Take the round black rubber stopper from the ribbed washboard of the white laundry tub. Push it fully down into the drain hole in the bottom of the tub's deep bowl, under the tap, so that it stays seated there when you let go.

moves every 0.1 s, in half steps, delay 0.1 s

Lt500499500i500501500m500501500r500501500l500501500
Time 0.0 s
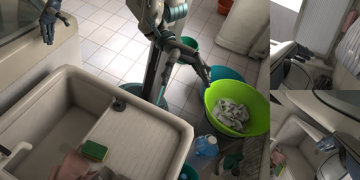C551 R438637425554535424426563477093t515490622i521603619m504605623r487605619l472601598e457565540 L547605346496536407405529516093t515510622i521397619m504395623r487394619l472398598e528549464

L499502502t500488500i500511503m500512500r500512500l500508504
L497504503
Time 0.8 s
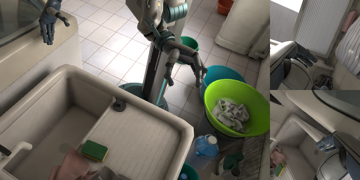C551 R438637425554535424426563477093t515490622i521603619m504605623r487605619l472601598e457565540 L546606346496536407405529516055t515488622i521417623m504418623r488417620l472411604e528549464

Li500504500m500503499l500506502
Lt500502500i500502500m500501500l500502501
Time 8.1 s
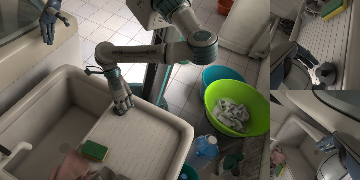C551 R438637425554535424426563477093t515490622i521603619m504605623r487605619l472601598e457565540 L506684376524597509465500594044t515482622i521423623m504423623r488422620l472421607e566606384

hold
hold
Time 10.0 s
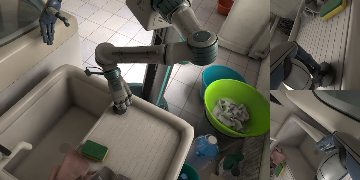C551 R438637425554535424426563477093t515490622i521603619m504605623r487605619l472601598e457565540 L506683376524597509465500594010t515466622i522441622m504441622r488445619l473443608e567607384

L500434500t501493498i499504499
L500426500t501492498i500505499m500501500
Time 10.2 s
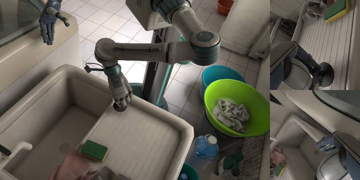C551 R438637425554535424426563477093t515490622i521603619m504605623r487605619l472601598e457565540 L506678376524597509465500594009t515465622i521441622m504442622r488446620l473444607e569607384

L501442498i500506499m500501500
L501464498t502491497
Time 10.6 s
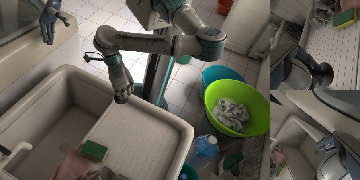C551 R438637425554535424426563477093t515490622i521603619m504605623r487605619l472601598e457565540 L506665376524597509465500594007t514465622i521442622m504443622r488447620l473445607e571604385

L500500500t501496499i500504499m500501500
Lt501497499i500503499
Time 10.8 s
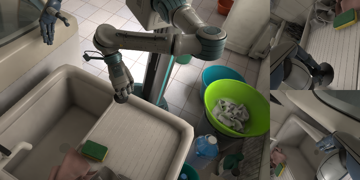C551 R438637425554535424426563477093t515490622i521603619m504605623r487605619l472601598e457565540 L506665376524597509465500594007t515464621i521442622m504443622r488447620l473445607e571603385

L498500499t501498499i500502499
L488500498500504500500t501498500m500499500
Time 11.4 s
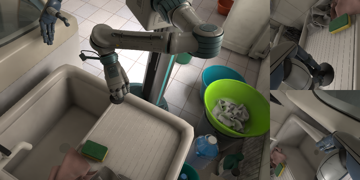C551 R438637425554535424426563477093t515490622i521603619m504605623r487605619l472601598e457565540 L500665374525597507472500596009t515466622i521442622m504442623r488448620l473445607e566600385

L399504478500534500500e426484498
L397504476500534503500
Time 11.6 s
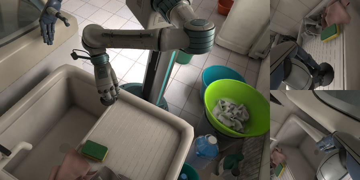C551 R438637425554535424426563477093t515490622i521603619m504605623r487605619l472601598e457565540 L490665372526596504483500599009t515466622i521441622m504442623r488448620l473445607e557596385

L397504476500536503500
L397504476500536503500t500498500
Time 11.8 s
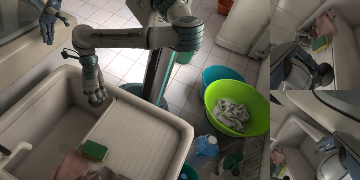C551 R438637425554535424426563477093t515490622i521603619m504605623r487605619l472601598e457565540 L479666370527596501495500600009t515466622i521441622m504442623r488448620l473445607e549595385

L403508476499536502500t500497499
L413520477499536502500
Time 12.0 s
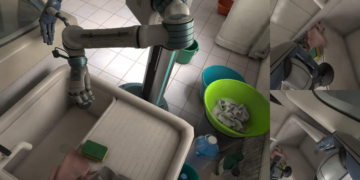C551 R438637425554535424426563477093t515490622i521603619m504605623r487605619l472601598e457565540 L468666367527596498509499600009t515466622i521441622m504442623r488448620l473445607e542595386

L429532479500536503500
L444540482500538503500
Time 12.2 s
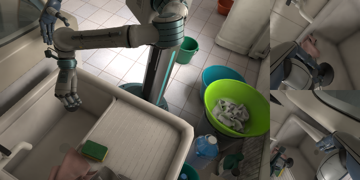C551 R438637425554535424426563477093t515490622i521603619m504605623r487605619l472601598e457565540 L458668365527596494522499598009t515466622i521441622m504442623r488448620l473445607e535596387

L462542486500536503500e498532493
L475548489499536502500i500503499m500501500
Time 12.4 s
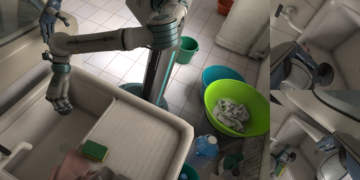C551 R438637425554535424426563477093t515490622i521603619m504605623r487605619l472601598e457565540 L451673363525596491535499593009t515466622i521441622m504442623r488448620l473445607e532598387

L483556489497538503500
L488560490499538504500t501496499
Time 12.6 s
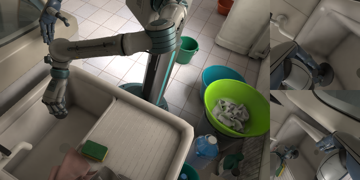C551 R438637425554535424426563477093t515490622i521603619m504605623r487605619l472601598e457565540 L448678362524596488548499588009t515466622i521441622m504442623r488448620l473445607e532602386

L492564491500536503500t501492498i500505499m500501500
L492566491500536500500t501488496i500507498m500502499
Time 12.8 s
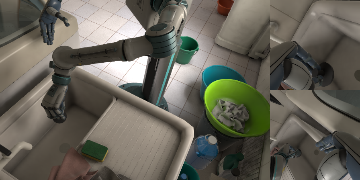C551 R438637425554535424426563477093t515490622i521603619m504605623r487605619l472601598e457565540 L446685361521597485560500580008t515465622i521442622m504443623r488448620l473445607e533605385

L494568492500536500500i500508498
L495570493499532502500t501491497i500507498
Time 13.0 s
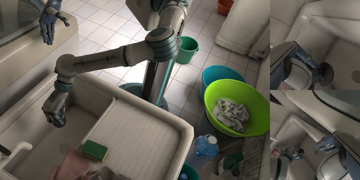C551 R438637425554535424426563477093t515490622i521603619m504605623r487605619l472601598e457565540 L445692360519596482570499572006t515464622i521441622m504444623r488448620l473445607e534609385

L496572492500528503500t502492497
L498578493500516503500t502495499i499505499m500501500e490540499
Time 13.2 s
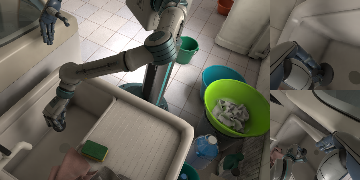C551 R438637425554535424426563477093t515490622i521603619m504605623r487605619l472601598e457565540 L444700359517596480578499562006t514464621i522442622m504444622r488448620l473445607e534612384

L500582494499506502500t502496499i499503499e479546506
L500582497t501497499m500499500
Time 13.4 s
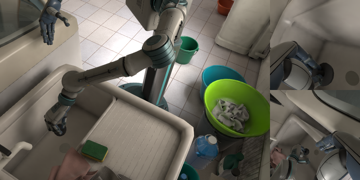C551 R438637425554535424426563477093t515490622i521603619m504605623r487605619l472601598e457565540 L444708359515597479582499557006t514464622i522442622m504444622r488448620l473445607e532616384

L501578498t501497499i500502499
L501560498t501498499
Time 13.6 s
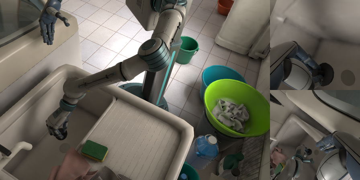C551 R438637425554535424426563477093t515490622i521603619m504605623r487605619l472601598e457565540 L444717358515597479583500556007t515465622i521442622m504444623r488448620l473445607e529621386

L501536498i500501499
L500516500t501498500i500501500
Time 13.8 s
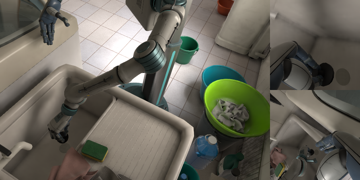C551 R438637425554535424426563477093t515490622i521603619m504605623r487605619l472601598e457565540 L444725358515597479583500556008t515465622i521442622m504443622r488448620l473445607e527624387

hold
Lt501495499i500504499m500501500
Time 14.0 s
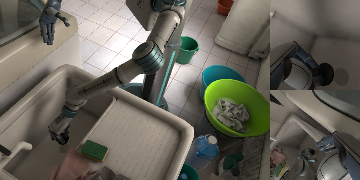C551 R438637425554535424426563477093t515490622i521603619m504605623r487605619l472601598e457565540 L444727358515597478583500556008t515465622i521442622m504443622r488448620l473445607e526625387

Lt501490496i499507498m500503499
L501500498t501493498i499505499m500502500
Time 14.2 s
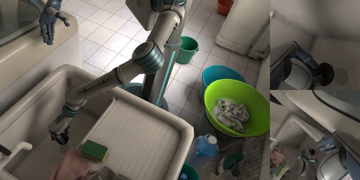C551 R438637425554535424426563477093t515490622i521603619m504605623r487605619l472601598e457565540 L444727358514597478583500556008t515465622i521441622m504443622r488448620l473445607e526626387

L501510496503500500500t501495498i500503499m500501500
L501522496504500501500t501492497i500506498m500501499
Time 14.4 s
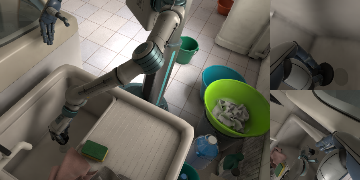C551 R438637425554535424426563477093t515490622i521603619m504605623r487605619l472601598e457565540 L444727358514597478583500556006t515464622i521442622m504444622r488448620l473445607e526626387

L499540492507500501500t501494498i500505499
L499552489510500501500t501496499i500504499m500501500
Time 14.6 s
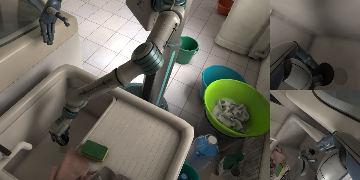C551 R438637425554535424426563477093t515490622i521603619m504605623r487605619l472601598e457565540 L444729358514597480583499556006t515464622i521442622m504443623r488448620l473445607e525627388

L501548490509500502500t501495498
L501538493t501492498i499506499m500501500
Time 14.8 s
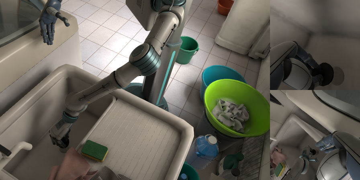C551 R438637425554535424426563477093t515490622i521603619m504605623r487605619l472601598e457565540 L444735357514598484583497556006t515464622i521442622m504443622r488448620l473445607e523630389

L501532496502500501500t501494498i499504499
L500528500t501496498i499503499e494526510
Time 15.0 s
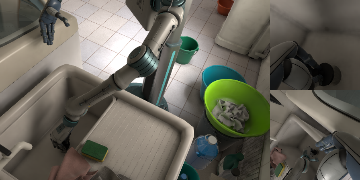C551 R438637425554535424426563477093t515490622i521603619m504605623r487605619l472601598e457565540 L444739356514598486583497556006t515464622i521442622m504444623r488448620l473445607e522633391

L500524500t501497499i500502499
L500520500t501498499m500499500
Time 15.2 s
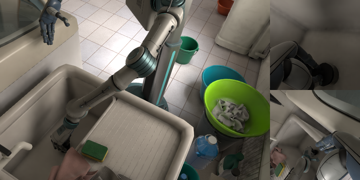C551 R438637425554535424426563477093t515490622i521603619m504605623r487605619l472601598e457565540 L444742356514598486583496556006t515464622i521442622m504444622r488448620l473445607e521636392

L500516500t501498500i500502500
L502514501t501497499i500503499
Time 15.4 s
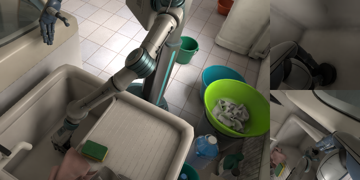C551 R438637425554535424426563477093t515490622i521603619m504605623r487605619l472601598e457565540 L444745356513598486583497556007t515465622i521442622m504444622r488448620l473445607e520638393

L502516501t501492498i500505499m500502500
L502516501t501490496i500506498m500502499
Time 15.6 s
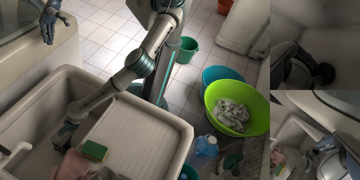C551 R438637425554535424426563477093t515490622i521603619m504605623r487605619l472601598e457565540 L444746356513598486583497556007t515465622i521442622m504443622r488448620l473445607e520639393

L504520501t502488496m500502499
L504524501t503490497
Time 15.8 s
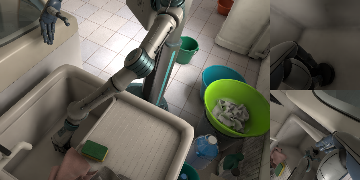C551 R438637426554535424426563477093t515490622i521603619m504605623r487605619l472601598e457565540 L444746356513598486583497556006t514465622i521443622m504444622r488448620l473445607e520640394

L504524501
Lt503490497
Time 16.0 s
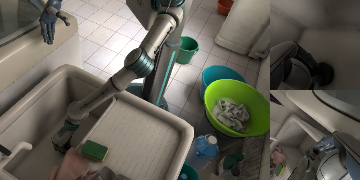C551 R438637426554535424426563477093t515490622i521603619m504605623r487605619l472601598e457565540 L444747356512598486583498556005t513463621i522442622m504444622r488448620l473445607e519640394

Lt503489496i499508498
hold
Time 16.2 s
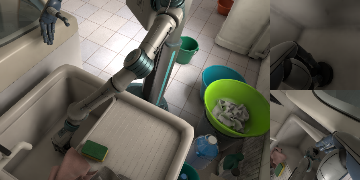C551 R438637425554535424426563477093t515490622i521603619m504605623r487605619l472601598e457565540 L444748356512598486583498556006t513464621i522441622m504444622r488448620l473445607e519641394

L504508501
L503500500
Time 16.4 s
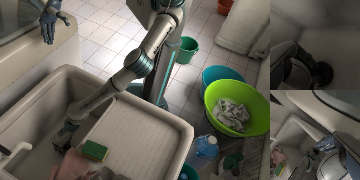C551 R438637426554535424426563477093t515490622i521603619m504605623r487605619l472601598e457565540 L444748356512598486583498556006t513463621i522441622m504444622r488448620l473445607e519641395

L503492497t503493498i499507498
L503484497t502495499i499505499m500500501
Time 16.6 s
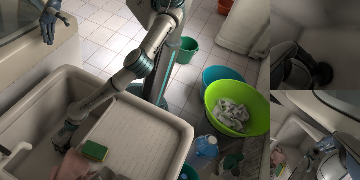C551 R438637425554535424426563477093t515490622i521603619m504605623r487605619l472601598e457565540 L444747356513598486583497556005t514463621i521441622m504444622r488448620l473445607e519640394

Lt502497499i500503499
L498494499
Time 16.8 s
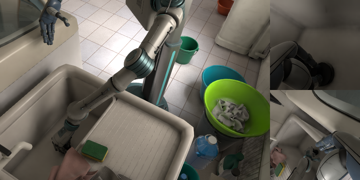C551 R438637425554535424426563477093t515490622i521603619m504605623r487605619l472601598e457565540 L444746356513598486583497556006t514464622i521441622m504444622r488448620l473446607e520639393

Lt501498499m500499500
Lt501498500i500502500
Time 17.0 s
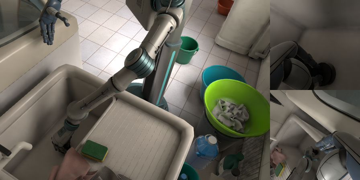C551 R438637425554535424426563477093t515490622i521603619m504605623r487605619l472601598e457565540 L444745356513598486583497556006t514464622i521441622m504444623r488448620l473446607e520638393

Lt501499500
L499496502
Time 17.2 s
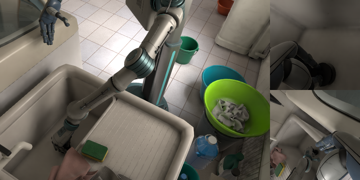C551 R438637425554535424426563477093t515490622i521603619m504605623r487605619l472601598e457565540 L444745356513598486583497556007t514465622i522442622m504444623r488448620l473446607e520638393

L497494503
L498496506
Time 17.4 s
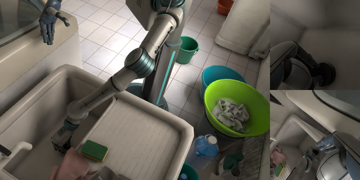C551 R438637425554535424426563477093t515490622i521603619m504605623r487605619l472601598e457565540 L444745356513598486583497556008t514465622i522442622m504443622r488448620l473446607e520638393

L499500504
L499506502i500501500
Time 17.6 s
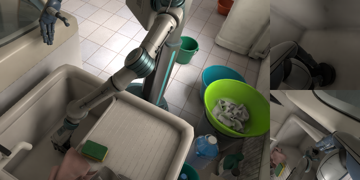C551 R438637425554535424426563477093t515490622i521603619m504605623r487605619l472601598e457565540 L444744357513598486583497556008t514465622i522442622m504443622r488448620l473446607e520637393

L499512502
L500516503
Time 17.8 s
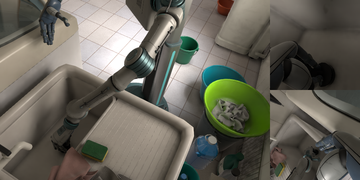C551 R438637425554535424426563477093t515490622i521603619m504605623r487605619l472601598e457565540 L444745357513598486583497556008t514465622i522442622m504443622r488448620l473446607e520638393

L503518503
L504520501t501499500
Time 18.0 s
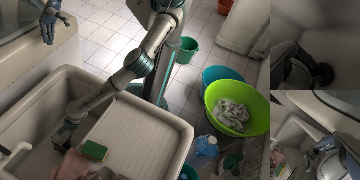C551 R438637425554535424426563477093t515490622i521603619m504605623r487605619l472601598e457565540 L443746357513598486583497556008t514465622i522442622m504443622r488448620l473446607e519639394

L506524500
L506524500m500499501
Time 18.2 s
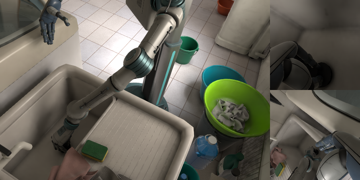C551 R438637426554535424426563477093t515490622i521603619m504605623r487605619l472601598e457565540 L443747357513598486583497556008t514466622i522442622m504444622r488448620l473446607e519640394

Li499501500
hold
